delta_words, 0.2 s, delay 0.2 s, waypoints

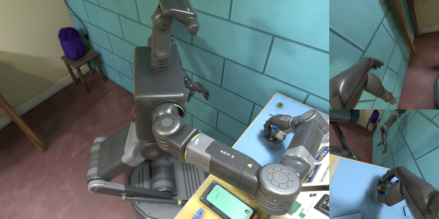R 362 842 560, 0 100 -1, -36 1 93, 36, tips 15 21 124, 23 72 126, 6 72 125, -10 40 66, -22 40 60. L 103 1077 1008, 0 100 0, -100 0 -9, 96, tips 15 12 123, 21 -106 124, 4 -106 125, -13 -107 122, -28 -104 102. Base. Camera 1688, -7 75 66, 100 9 0

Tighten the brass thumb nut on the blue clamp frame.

R left 1 away 2 ccw 55 open 1t500500500i500500500m500501500r500501499l500500500 L left 1 tipaway 0 B501500500
